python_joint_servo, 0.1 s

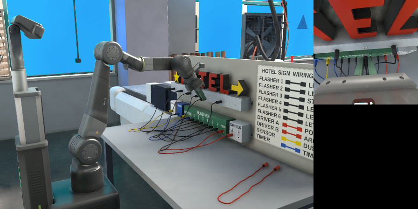R joints -7 25 68 -5 52 9, 685 -2 1080, 57 0 -82, 0 -100 0, 12. Torso joints 337. Base. Camera -210 -1261 1383, 44 87 -21, 89 -45 -2
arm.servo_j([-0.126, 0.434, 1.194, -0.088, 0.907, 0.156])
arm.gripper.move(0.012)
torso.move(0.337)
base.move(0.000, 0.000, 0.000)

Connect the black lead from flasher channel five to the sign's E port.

arm.servo_j([-0.123, 0.457, 1.160, -0.085, 0.918, 0.151])
arm.gripper.move(0.000)
